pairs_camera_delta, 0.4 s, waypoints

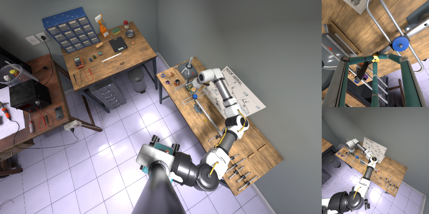R 269 -168 1063, -12 14 98, -65 73 -18, 16, tips 0 -12 197, 15 8 199, -12 6 198. Base. Camera 1035, 0 -36 -93

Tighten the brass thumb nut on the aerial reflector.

position x=-1 y=+2 z=+4 rotation rx=-7.3 ry=+8.2 rz=+55.9 grip=-15 thumb thumb_x=+0 thumb_y=+11 thumb_z=-3 index index_x=-20 index_y=-10 index_z=-7 middle middle_x=+17 middle_y=-9 middle_z=-7 | base forward=+0 left=+0 turn_left=+0.0
